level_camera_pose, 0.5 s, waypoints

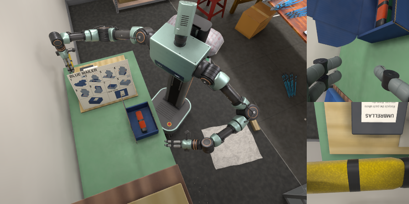R -613 1090 835, -4 100 -2, 39 0 -92, 126, tips 0 -89 136, 12 90 136, -12 90 136. L 118 1107 240, -90 41 15, 44 86 27, 46, tips 0 32 145, 12 -31 146, -12 -31 147. Base. Camera 2038, 2 90 43, 100 -2 0
R347773459496600498539500408126t500500500i500500500m500500500 L529777310410541515544586527046t500500500i500500500m500500500 B500500500

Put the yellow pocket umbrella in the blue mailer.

R347769459496600498538500407126t500522510i500479509m500479509 L529774310410541515544586527046t500499500
